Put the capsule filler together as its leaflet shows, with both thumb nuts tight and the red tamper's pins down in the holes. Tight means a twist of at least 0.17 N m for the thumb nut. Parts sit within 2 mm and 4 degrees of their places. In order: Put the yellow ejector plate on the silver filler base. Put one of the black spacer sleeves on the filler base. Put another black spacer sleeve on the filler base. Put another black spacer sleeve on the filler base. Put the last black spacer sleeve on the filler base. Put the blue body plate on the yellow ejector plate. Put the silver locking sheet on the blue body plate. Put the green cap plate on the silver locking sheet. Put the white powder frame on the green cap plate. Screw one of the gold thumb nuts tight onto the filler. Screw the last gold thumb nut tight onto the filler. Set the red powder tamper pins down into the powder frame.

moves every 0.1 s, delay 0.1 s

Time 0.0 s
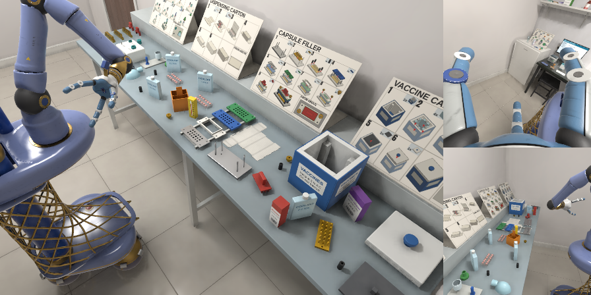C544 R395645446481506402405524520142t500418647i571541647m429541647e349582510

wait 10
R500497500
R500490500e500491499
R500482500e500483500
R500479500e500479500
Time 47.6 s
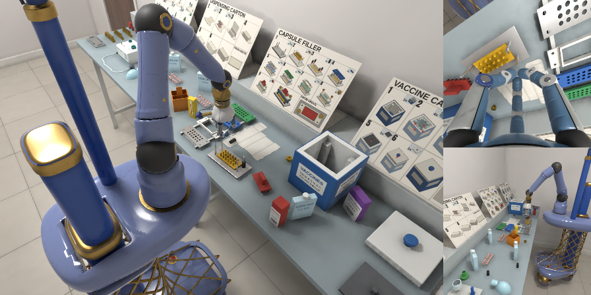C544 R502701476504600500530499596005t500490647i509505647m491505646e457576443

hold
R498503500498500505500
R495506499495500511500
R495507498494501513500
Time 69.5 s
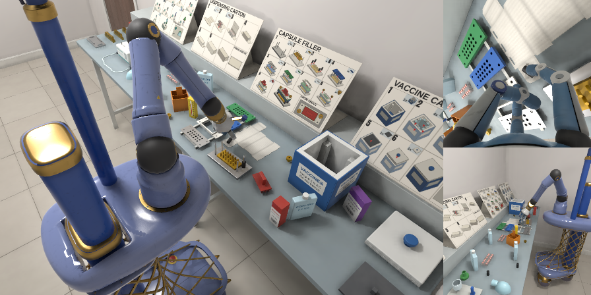C544 R509713493529583547455556430038t500528603i523513647m477513647e441596462

R501509499503497498500
hold
R500502499
hold
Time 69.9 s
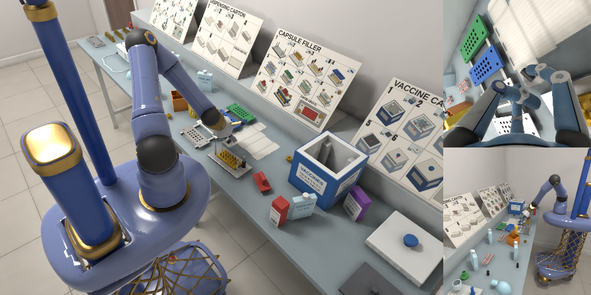C544 R509716493530580552460560431038t500528603i523513647m477513647e440601465

hold
hold
R500502499
R499506499500499500500
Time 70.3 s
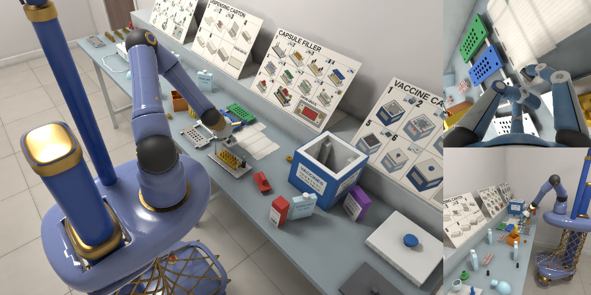C544 R509716493530580552460560431038t500528603i523513647m477513647e440601466

R499511499
R500514500
R500512500
R500507500
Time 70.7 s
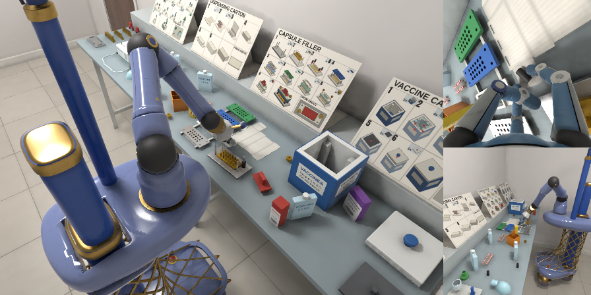C544 R509721493529580552461560430038t500528603i523513647m477513647e440607469

R500503499
Ri501501500
Ri501502500m500502500
Ri502504501m501503501
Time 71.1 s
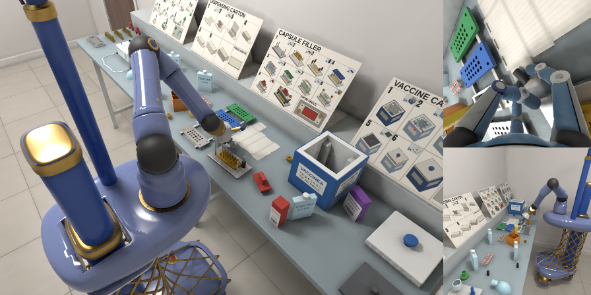C544 R509722493529580552461560430037t500528603i523512646m477512646e440608469

Ri502505501m501504501
Ri489497501m511497501
Rm511498502
Ri490497501m511498501
Rm511497500
Ri496499500m513495497
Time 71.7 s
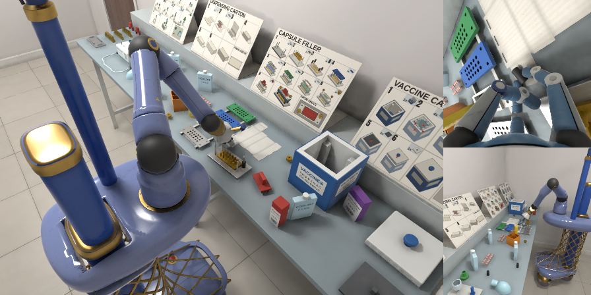C544 R509722493529580552461560430025t500528603i515509648m486509649e440608469

Rm512494495
Rm508496494
Rm500501497
Rm495507499
